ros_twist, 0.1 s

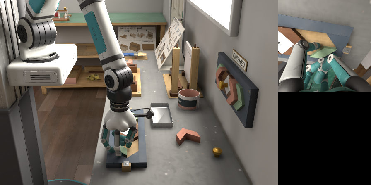R 385 -309 38, 0 0 -100, -70 -71 0, 42, tips 0 -33 147, -21 7 87, 16 22 146, -16 22 146, 14 5 113. Base. Camera 437 -1163 622, 1 91 -41, 100 -1 0

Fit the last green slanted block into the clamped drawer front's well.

twist: {linear: {x: 0.001, y: 0.003, z: 0.067}, angular: {x: 0.00, y: 0.00, z: 0.04}}
gripper: {position: 0.049}
thumb: {thumb_x: 0.000, thumb_y: 0.000, thumb_z: 0.000}
index: {index_x: 0.000, index_y: 0.000, index_z: 0.000}
middle: {middle_x: 0.000, middle_y: 0.000, middle_z: 0.000}
ring: {ring_x: 0.000, ring_y: 0.000, ring_z: 0.000}
little: {little_x: 0.000, little_y: 0.000, little_z: 0.000}
cmd_vel: {linear: {x: 0.000, y: 0.000}, angular: {z: 0.00}}
